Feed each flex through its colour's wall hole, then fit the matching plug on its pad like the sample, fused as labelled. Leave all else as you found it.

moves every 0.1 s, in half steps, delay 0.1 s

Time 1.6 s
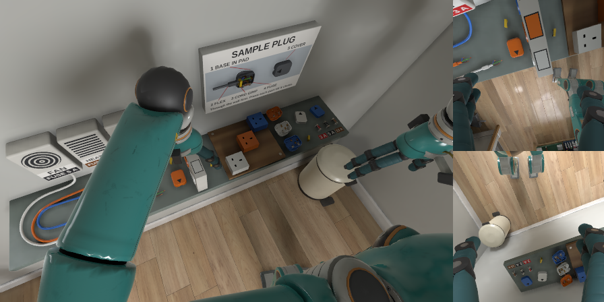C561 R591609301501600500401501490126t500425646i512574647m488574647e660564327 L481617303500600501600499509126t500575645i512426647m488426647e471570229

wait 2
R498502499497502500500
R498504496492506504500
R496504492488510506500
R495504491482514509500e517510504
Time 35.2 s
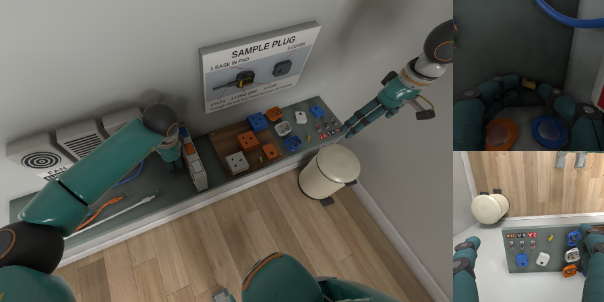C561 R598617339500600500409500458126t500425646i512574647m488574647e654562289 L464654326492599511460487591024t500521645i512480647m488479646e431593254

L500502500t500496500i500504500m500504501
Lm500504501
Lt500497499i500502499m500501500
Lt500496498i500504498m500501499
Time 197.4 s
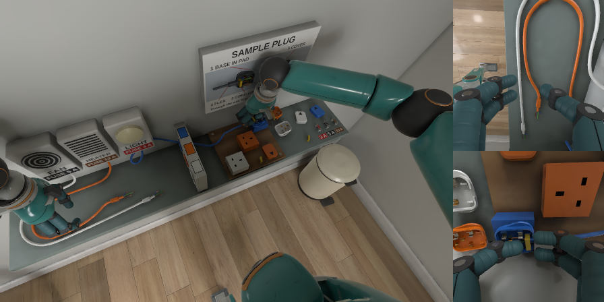C561 R526648360494598516411502455009t500486629i512513630m488513630e597583318 L412637280500600500458500591030t500524646i512477647m488477647e409546213

Rt500504500i500495500m500495500
Rt500503500i500495500m500495500
Rt500498500i500495500m500495500
Rt500500499i500500499m500499499
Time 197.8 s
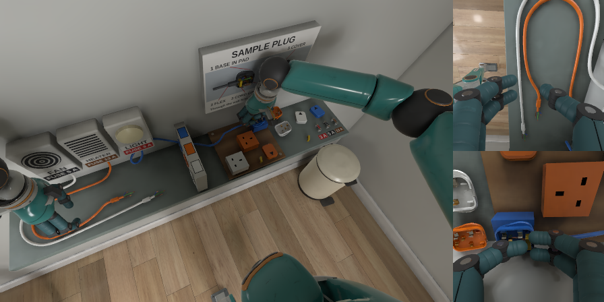C561 R526648360494598516411502455001t500490630i512508631m488508631e597582318 L412637280500600500458500591030t500524646i512477647m488477647e409546213

Rt500502498i500500499
hold
Rt500504498i500498499m500499499
Rt500503499m500498499
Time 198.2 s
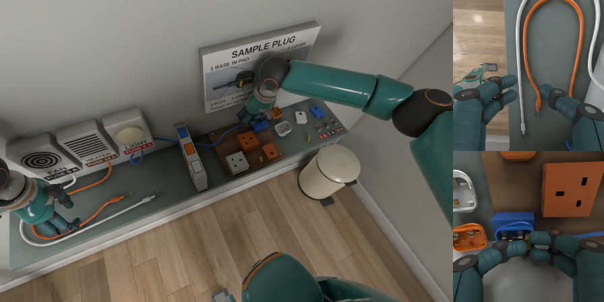C561 R526648360494598516411502455001t500490629i512508630m488508631e597582318 L412637280500600500458500591030t500524646i512477647m488477647e409546213

hold
hold
R500498500
R500496500m500497499
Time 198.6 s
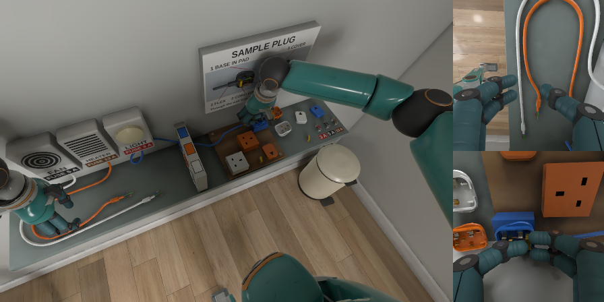C561 R526648360494598516411502455001t500491629i512508631m488508631e597582318 L412637280500600500458500591030t500524646i512477647m488477647e409546213

R500494500
R500492500
R500490500
R500488500
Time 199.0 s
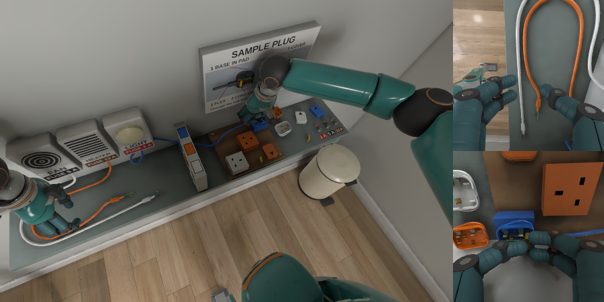C561 R526647360494598516411502455000t500490629i512508630m488508631e597582318 L412637280500600500458500591030t500524646i512477647m488477647e409546213

hold
hold
hold
R519488482e527484498
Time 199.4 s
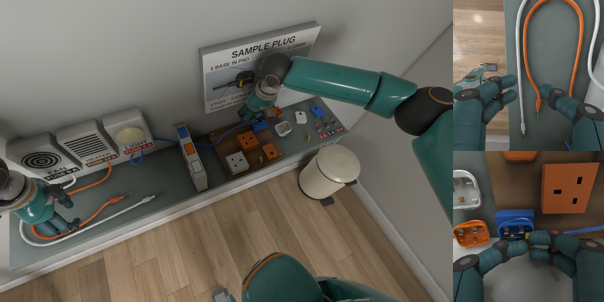C561 R526646360494598516411502455000t500490629i512508630m488508631e597581318 L412637280500600500458500591030t500524646i512477647m488477647e409546213

R541478464
R556478458
R562492460
R564500467
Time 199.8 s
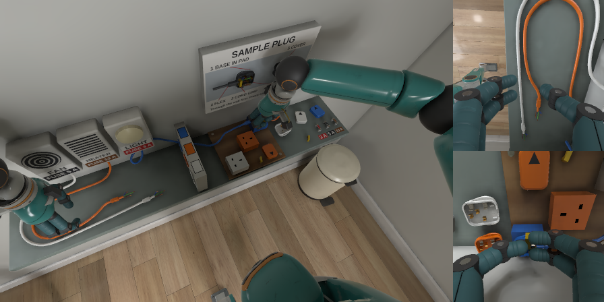C561 R537642352494598517411502455000t500490629i512508630m488508631e611577316 L412637280500600500458500591030t500524646i512477647m488477647e409546213

R565510470
R564522474
R563532478498502499500
R560536481
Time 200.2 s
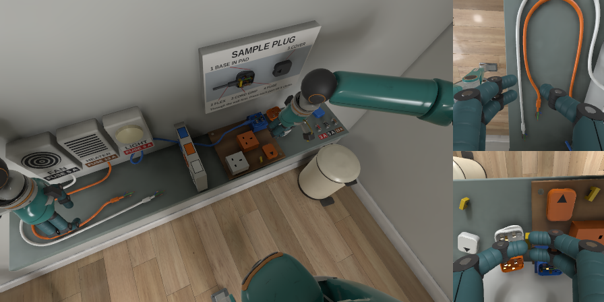C561 R549645347494598517411502455000t500490629i512508630m488508631e622577313 L412637280500600500458500591030t500524646i512477647m488477647e409546213

R556536483498502499500
R547530486
R534522489500502500500
R519512495
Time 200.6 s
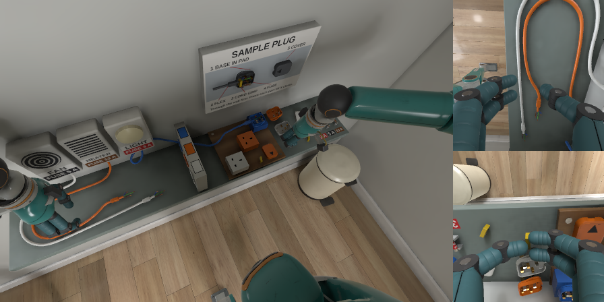C561 R560652343495599516410502457000t500490629i512508630m488508631e631578309 L412637280500600500458500591030t500524646i512477647m488477647e409546213

hold
hold
hold
R499510502499498502500
R499520504
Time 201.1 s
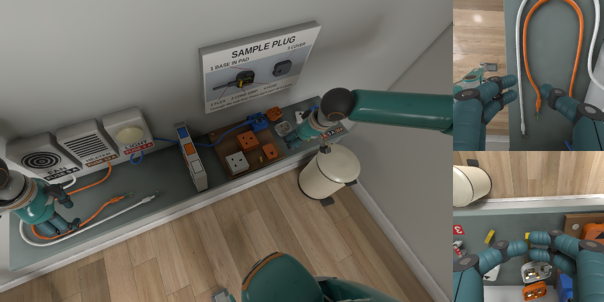C561 R562653343495599516410502457000t500490629i512508630m488508631e633578308 L412637280500600500458500591030t500524646i512477647m488477647e409546213

R500522503500498500500
R499514502e495500503
R499510502
R500506500
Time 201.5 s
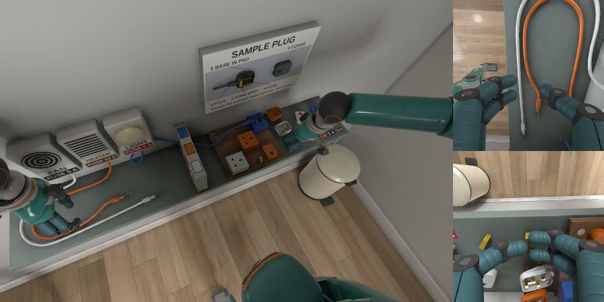C561 R562657344494599516410502456000t500490629i512508630m488508631e633580308 L412637280500600500458500591030t500524646i512477647m488477647e409546213

R500504500
R500502500t500501499i500499499
Rt500501500i500499500m500499500
Rt500499500i500501500m500501500
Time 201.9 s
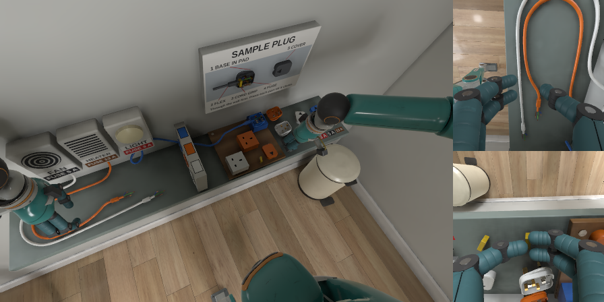C561 R562658344494599516410502456000t500490629i512508630m488508631e633580308 L412637280500600500458500591030t500524646i512477647m488477647e409546213

Rt500498500i500503500m500503500
Rt500496500i500504500m500504500
Rt500493500i500508500m500508500
hold
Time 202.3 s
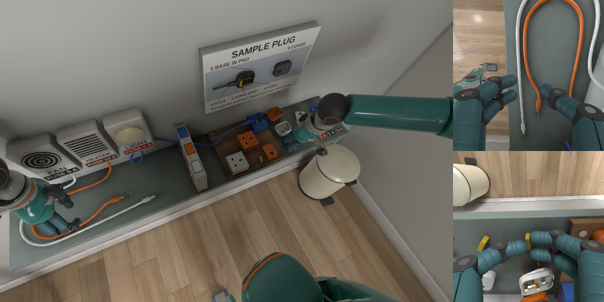C561 R562658344494599516410502456004t500489629i512510630m488510631e633580308 L412637280500600500458500591030t500524646i512477647m488477647e409546213

hold
hold
hold
R500498500
R500486500
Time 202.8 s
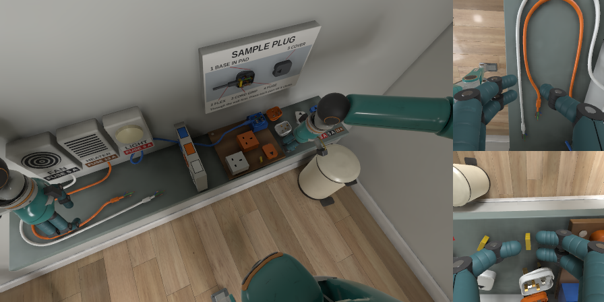C561 R562658344494599516410502456017t500483629i512516630m488516631e633580308 L412637280500600500458500591030t500524646i512477647m488477647e409546213

R502474501500502500500
R511476506500514500500
R518486509499524502500
R523494510500530503500
